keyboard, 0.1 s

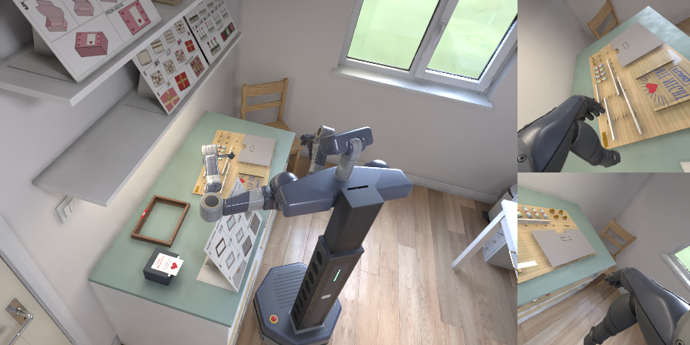R 375 1208 1404, 0 100 0, -26 0 96, 96, tips 15 -12 123, 21 106 124, 4 106 125, -13 107 122, -28 104 102. L -114 1258 1235, 1 99 -13, 6 -13 -99, 77, tips 15 -3 125, 21 -93 125, 4 -95 125, -12 -93 122, -27 -94 107. Base. Camera 1422, 7 70 71, 100 -9 0

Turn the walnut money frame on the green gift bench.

L> a12 f5 s5 k1 e1 x8 thumb 0 6 -1 index 0 -1 -1 ring 0 1 0 little 0 2 1
